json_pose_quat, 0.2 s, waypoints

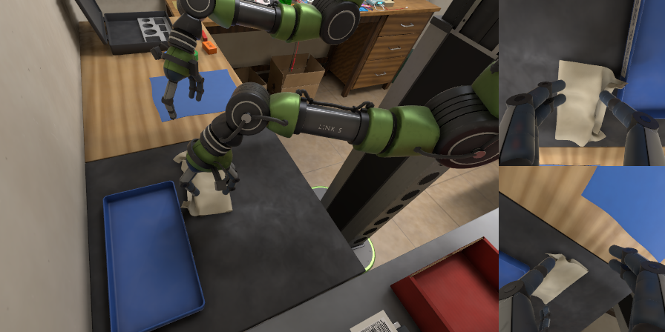R 538 -199 122, 0 0 -100, -70 -72 0, 80, tips 0 -49 145, 12 48 147, -12 48 146. L 520 42 62, -1 0 -100, 100 -3 -1, 49, tips 0 35 146, 12 -32 147, -12 -31 147. Base. Camera 585 368 558, -27 -57 -77, -95 30 11
{"right": {"position": [0.538, -0.199, 0.122], "rotation": [0.000, 0.927, -0.376, 0.002], "gripper": 0.080, "thumb": [0.000, -0.049, 0.145], "index": [0.012, 0.048, 0.147], "middle": [-0.012, 0.048, 0.146]}, "left": {"position": [0.520, 0.042, 0.062], "rotation": [0.003, -0.716, -0.698, 0.006], "gripper": 0.049, "thumb": [0.000, 0.035, 0.146], "index": [0.012, -0.032, 0.147], "middle": [-0.012, -0.031, 0.147]}, "base": [0.000, 0.000, 0.000]}

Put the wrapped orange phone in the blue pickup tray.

{"right": {"gripper": 0.079}, "left": {"position": [0.514, 0.011, 0.057], "rotation": [0.002, -0.724, -0.690, 0.002], "gripper": 0.087, "thumb": [0.000, 0.053, 0.146], "index": [0.012, -0.052, 0.147], "middle": [-0.012, -0.052, 0.147]}}
